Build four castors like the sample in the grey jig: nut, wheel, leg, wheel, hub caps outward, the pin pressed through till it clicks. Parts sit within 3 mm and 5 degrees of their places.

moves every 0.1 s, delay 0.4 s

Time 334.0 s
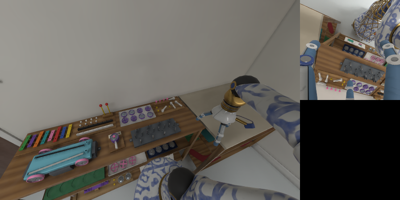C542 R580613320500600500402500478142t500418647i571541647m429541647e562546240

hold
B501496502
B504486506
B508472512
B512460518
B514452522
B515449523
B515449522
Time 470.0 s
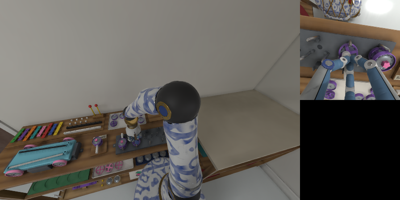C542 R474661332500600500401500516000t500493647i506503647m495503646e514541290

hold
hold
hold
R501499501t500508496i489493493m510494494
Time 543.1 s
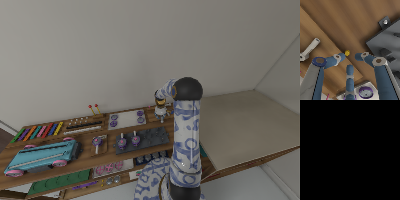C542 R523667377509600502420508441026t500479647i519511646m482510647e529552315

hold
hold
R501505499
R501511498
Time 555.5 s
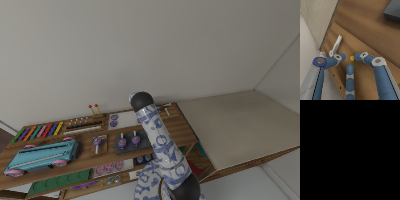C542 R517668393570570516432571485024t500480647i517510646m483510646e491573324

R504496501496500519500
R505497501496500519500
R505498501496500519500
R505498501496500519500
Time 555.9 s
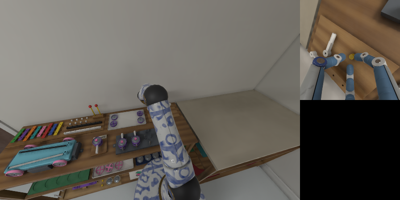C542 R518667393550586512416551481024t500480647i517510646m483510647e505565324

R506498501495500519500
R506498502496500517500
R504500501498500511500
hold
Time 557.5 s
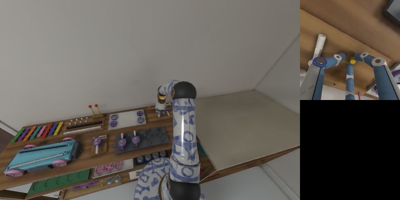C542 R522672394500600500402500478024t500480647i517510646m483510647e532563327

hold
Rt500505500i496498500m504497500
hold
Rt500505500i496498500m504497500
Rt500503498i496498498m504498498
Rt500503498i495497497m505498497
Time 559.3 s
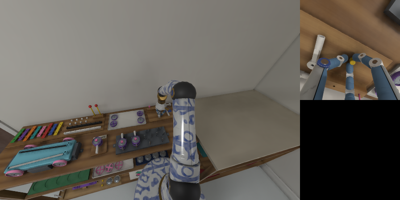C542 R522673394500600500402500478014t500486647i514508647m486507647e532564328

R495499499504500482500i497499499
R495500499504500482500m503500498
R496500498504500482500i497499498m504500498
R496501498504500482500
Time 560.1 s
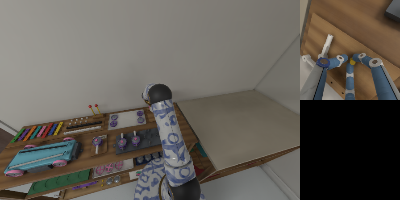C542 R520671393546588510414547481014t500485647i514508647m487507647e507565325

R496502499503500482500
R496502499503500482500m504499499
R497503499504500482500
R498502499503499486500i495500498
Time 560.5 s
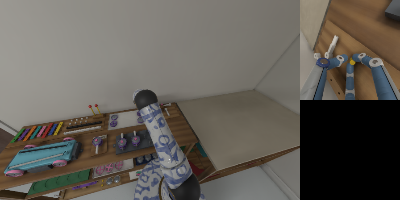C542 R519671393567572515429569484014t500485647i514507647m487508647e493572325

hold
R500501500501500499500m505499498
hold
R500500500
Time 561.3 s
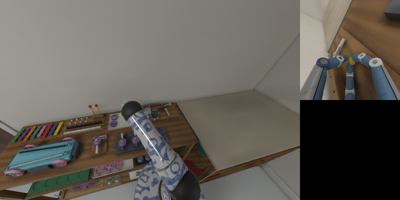C542 R517671393587545520456589490014t500485647i513507646m487507647e479586324

Ri502504499m499504498
Ri502504499m498504498
R500501500i502503499
Ri503503500m497504500
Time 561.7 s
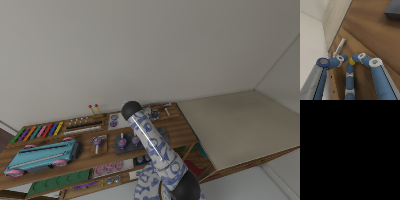C542 R517671393587545520456589490014t500485647i513507646m487507647e479586324

Ri503503501m497504502
Ri503503502m496504502
Ri504503502m496504503
R500500500
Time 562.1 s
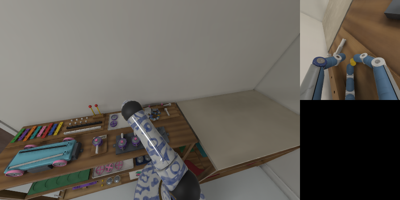C542 R517671393587545520456589490020t500480647i515509645m486509644e480586324

R500499500i503503502m496504503
R501496500499500504500
R501493500497500511500i502502501m497503501
R501492500496500516500i500499500m499500500
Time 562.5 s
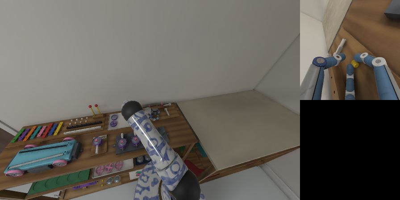C542 R517671393587546520456589490022t500480647i516510645m484509645e480586324

R501494501496500517500i499498499m501498499
R502495501496500517500
R502495501496500518500
R502496500496501518500i499499500m501499500
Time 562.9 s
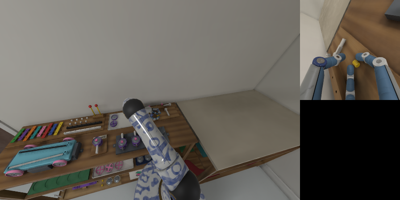C542 R518669393583553518449585488028t500480647i519513647m481513648e483581324

R502496501496501518500
R503497501496500518500
R504497500496500518500
R504497501496500518500
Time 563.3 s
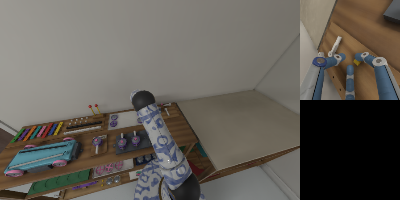C542 R518668393566573515429568483026t500480647i518511646m481511647e494570323

R504498501496500518500
R504498501496500518500
R505498501496500518500
R505499501496501518500
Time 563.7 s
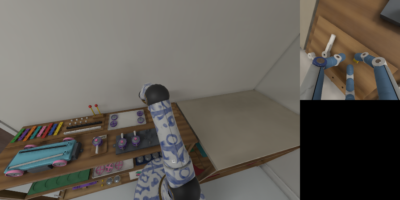C542 R518667393544589509413545480025t500480647i518510647m482511647e508563323

R505499501496501518500
R504499501497500513500
R503500500499500507500
R500500499500500502500
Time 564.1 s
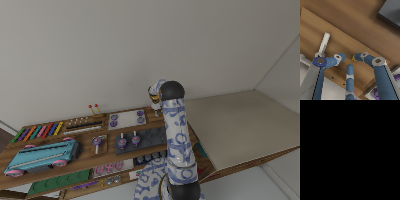C542 R520667393519598504404519478025t500479647i518510647m482510647e521560324

hold
R500500500
R500501500500496500500
R499503500500489500500
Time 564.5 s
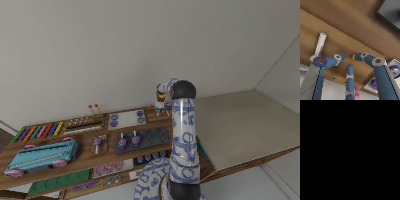C542 R521667393500600500402500478025t500479647i518510647m482510647e531561325

R498505500500485500500
R498507500500484500500
R499508500500487500500
R500509500
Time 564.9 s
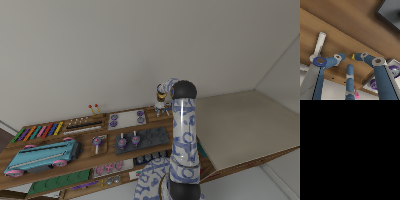C542 R521667393500600500403500475025t500479647i518510647m482510647e531561325

R500508500
R500505500
R500503499
R500502499
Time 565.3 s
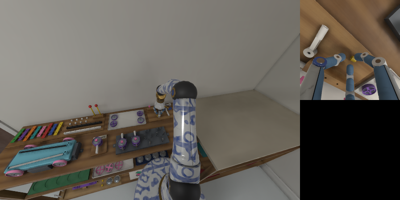C542 R520670393500600499411500455025t500479647i518510647m482510647e533562327

R500501500
hold
hold
R499500500501500500500t500503500i498499500m503498500
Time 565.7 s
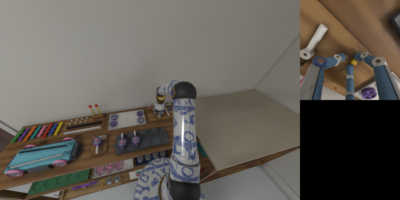C542 R520673393500600499411500454025t500479647i518510647m482510647e533564328

R498501501t500505500i496498500m505497500
Rt500505500i496497500
Rt500502499i498499499m503498499
Rt500504498i495497497m506497497
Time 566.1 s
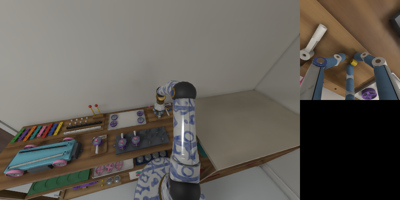C542 R520673393500600499411500454025t500480647i518510647m482510647e533564328

hold
hold
Ri496499499
hold
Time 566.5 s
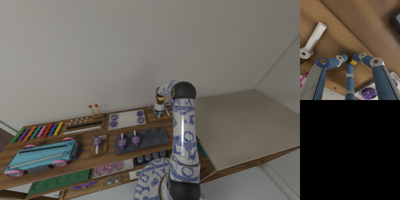C542 R519673393500600500411500454015t500485646i514508646m486508646e532564328

hold
hold
R500499500500500499500
R499499499503501493500
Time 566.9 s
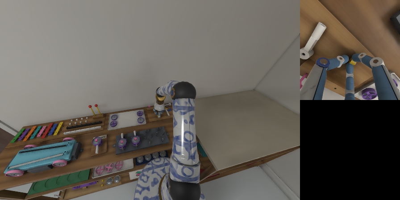C542 R519673393500600500411500454011t500488645i514506645m487506646e532564328

R497499498505502486500
R496498497506503484500
R497499498507503483500
R497499498507503483500
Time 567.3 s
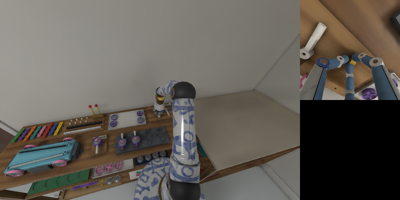C542 R519673393502600501411502455011t500488645i514506646m487506646e532564328

R496499498506503483500
R496500498506502483500
R496500498507502483500
R497500498507503483500m504499499
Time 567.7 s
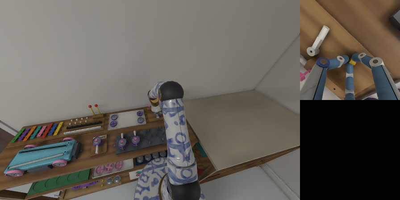C542 R519672392526596510413527460011t500488645i513506646m487506646e519561325

R496501498506503483500
R497501498506503483500
R497501498507503483500
R497502498507502483500
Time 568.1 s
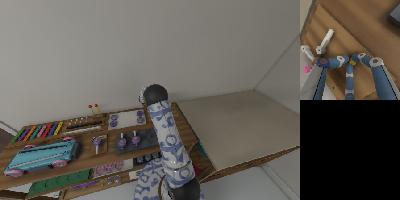C542 R518671392549585518421552467011t500488645i514506646m487506646e504564323

R497502499506502483500
R497502499506503483500
R497502499506503485500
R498501499504501491500
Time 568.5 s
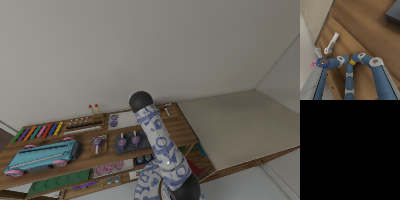C542 R517671391569568523436573477011t500488645i513506646m487505646e490571321

hold
R501500499500500499500
hold
hold
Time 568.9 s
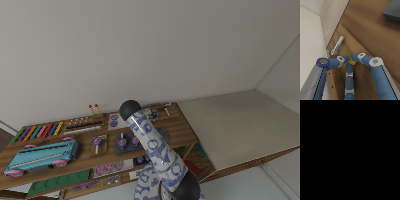C542 R516671391583550525452587485011t500488645i513506646m487505646e479582321

R500500500
hold
hold
hold
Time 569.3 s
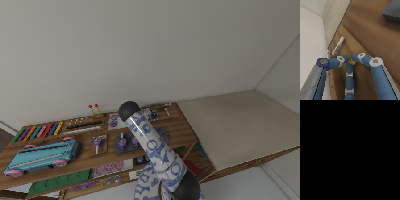C542 R516671391585547526455588486011t500488645i513506646m487505646e478583321

R500501500
R500502500t500498501i498501499m502501499
R500501500t500494502i502503501m498503500
Rt500492502i504505501m495505501
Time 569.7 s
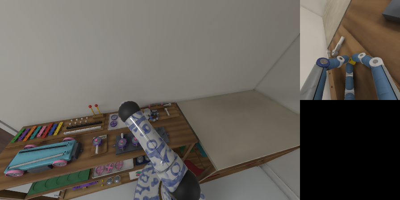C542 R515671391584547525455588486011t500488645i513506646m487505646e477583321

R500499500i505505501m494506501
Ri505505501m494506501
R500499500i504505501m495506501
R500497500500500501500t500499500m496506501
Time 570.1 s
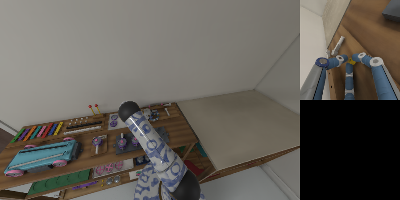C542 R515671391584547526455588486015t500484646i514506646m486505646e477584321

R500493500500502506500i502504501
R501490501499504511500i501502501
R501490501498505514500i499499500m501500500
R501492501499506515500m502498500
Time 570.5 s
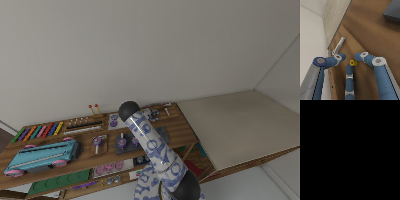C542 R515671391584547525455588486025t500480647i518510646m482509646e478583321

R501493500499506515500
R501493500498505515500i499499500m501498500
R501494501499505516500
R501495501499506516500
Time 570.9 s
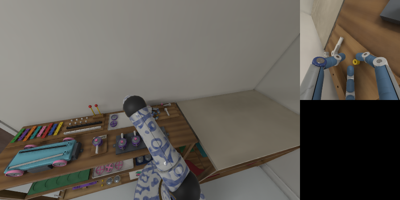C542 R515667391576562520440579488029t500479647i519512647m480513647e484576321

R502496500498506516500
R502496500498505516500
R501497500499505516500
R501498500499506516500
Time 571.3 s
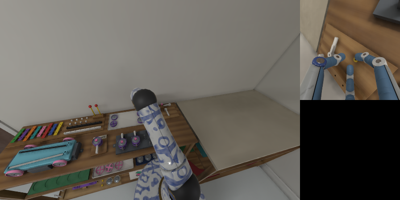C542 R515665391561578513422562493026t500479647i518511647m482511647e494568321

R502498500498506516500
R502498500498506516500
R502498500499505517500
R502498500499505517500
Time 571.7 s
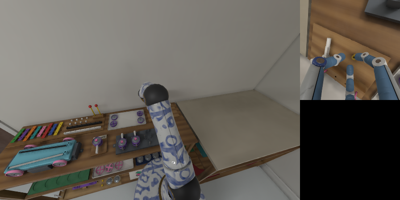C542 R515665391544590507410544498026t500479647i518511647m482511647e505562322

R503498500499506516500
R502499500499506515500
R501500500499503510500
hold
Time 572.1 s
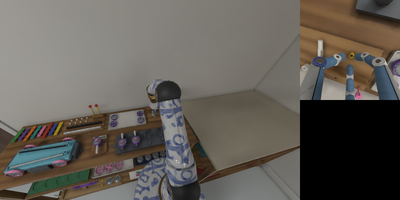C542 R516664390518598502402518507026t500479647i518511647m482511647e516559322

hold
hold
R501506500500501500500
R501512501500503501500
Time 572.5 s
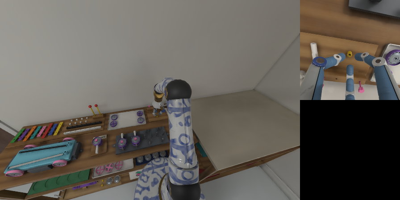C542 R516664390500600500401500513026t500479647i518511647m482511647e524558322

R501514501
R501512501500501500500
R500510500
R500508500
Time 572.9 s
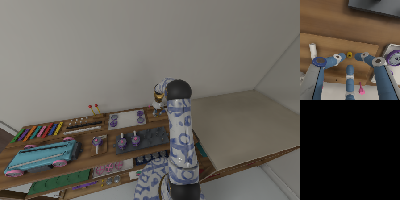C542 R516666391500600500401500514026t500479647i518511647m482511647e525559323

R500504500
hold
R500500500
hold
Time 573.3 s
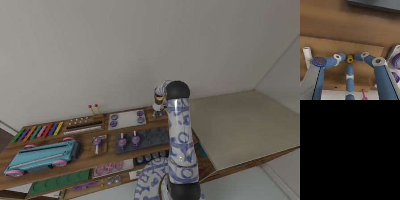C542 R516671391500600500401500516026t500479647i518511647m482511647e525561325

hold
R500500500500501500500t500505500i495497500m504498500
R499501500
Rt500505500i495497500m504497500
R500500500500500499500t500505500i495497500m504497500
Rt500505500i495497500m504497500
